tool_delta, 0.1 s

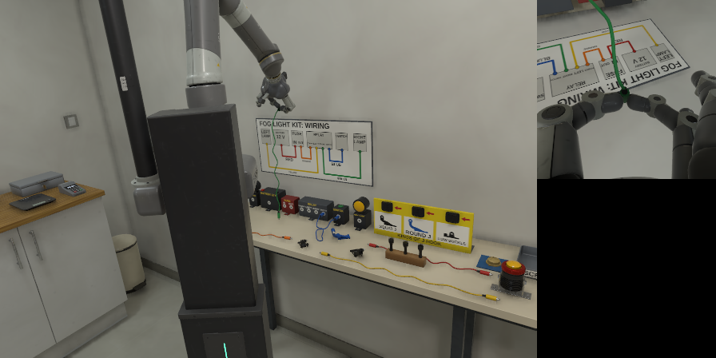R 26 226 1610, 9 74 66, -72 -41 56, 4, tips 0 -16 159, 30 94 176, 0 11 160, -30 94 177. Base. Camera 733, -3 31 95, 99 10 0

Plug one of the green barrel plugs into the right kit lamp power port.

R524491536500500500496t500518487m500475483r500500499 B500500500
